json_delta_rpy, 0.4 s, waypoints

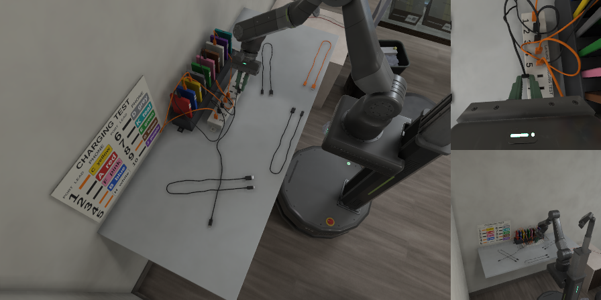R 570 67 68, -1 50 -86, 100 2 0, 15. Base. Camera 289 785 991, 20 -41 -89, -90 -44 0

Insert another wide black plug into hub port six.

{"arm": {"position": {"x": 16.1, "y": -1.0, "z": 2.0}, "grip": 0.00}, "base": {"forward": 0.2, "left": -0.1, "turn_left": 0.0}}
